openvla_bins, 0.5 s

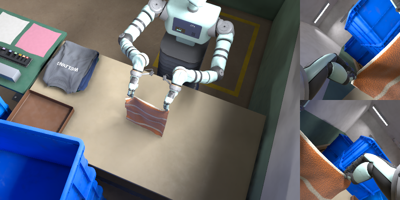R -102 -21 1689, -17 73 67, -33 59 -73, 0, tips 12 34 103, 18 40 105, 4 34 103. L 84 48 1660, -18 72 67, 33 -60 73, 0, tips 12 -30 104, 17 -34 102, 3 -39 106. Base. Camera 2671, 5 -47 -88

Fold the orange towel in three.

139 115 163 129 129 128 1 128 128 128 128 128 128 128 128 128 139 115 163 128 128 128 0 128 128 128 128 128 128 128 128 128 128 128 128
